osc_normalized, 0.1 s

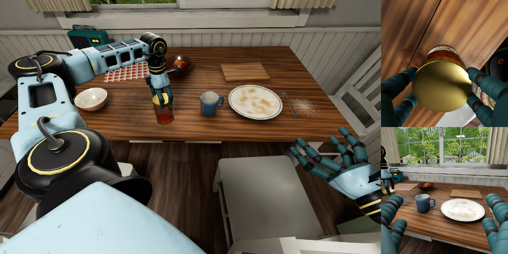R 535 23 237, 47 88 1, 88 -47 0, 106, tips 19 -61 131, 19 62 131, -19 61 131, -19 -61 131. L 429 545 124, -1 0 -100, -25 -97 0, 59, tips 19 34 130, 19 -41 131, -19 -42 131, -19 35 131. Camera 137 58 588, 44 48 -76, 72 -69 -2

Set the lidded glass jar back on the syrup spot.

[0.001, -0.001, -0.002, 0.000, 0.000, 0.000, -0.90, 0.000, 0.000, 0.000, 0.000, 0.000, 0.000, 0.000, 0.000, 0.000, 0.000, 0.000, 0.000, 0.000, 0.000, 0.000, 0.000, 0.000, 0.000, 0.21, 0.000, 0.000, 0.000, 0.000, 0.000, 0.000, 0.006, -0.001, 0.000, 0.000, -0.006, -0.003]
